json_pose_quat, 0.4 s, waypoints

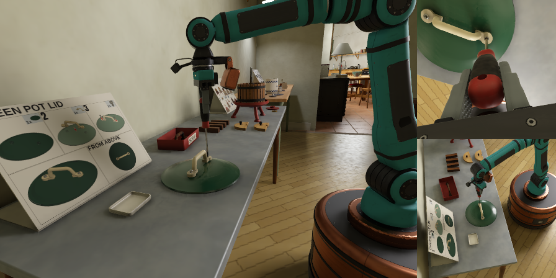R 727 -181 206, 0 0 -100, -8 -100 0, 31. Camera 924 527 319, -27 -92 -28, -96 29 -5
{"arm": {"position": [0.727, -0.181, 0.206], "rotation": [0.002, 0.999, -0.042, -0.001], "gripper": 0.031}}

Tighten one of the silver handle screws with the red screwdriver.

{"arm": {"position": [0.727, -0.182, 0.213], "rotation": [0.001, 1.000, 0.009, -0.001], "gripper": 0.021}}
